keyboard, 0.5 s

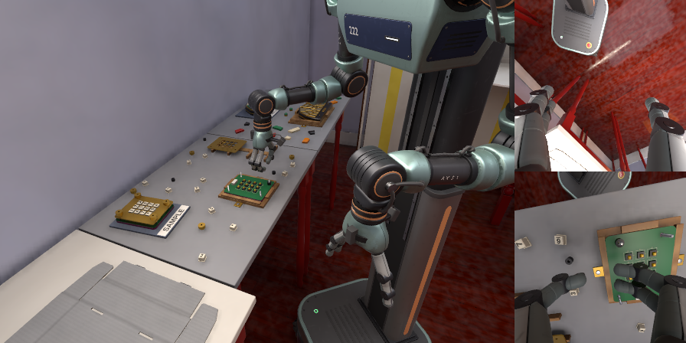R -6 557 927, 0 100 0, -52 0 -85, 34, tips 0 -26 130, 12 25 130, -12 25 130. L 174 506 416, 0 100 0, 48 0 -88, 126, tips 0 75 145, 12 -74 147, -12 -74 147. Base. Camera 621, -3 53 85, 100 6 0

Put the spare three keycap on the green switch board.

R> a28 f15 w84 e11 L> w1
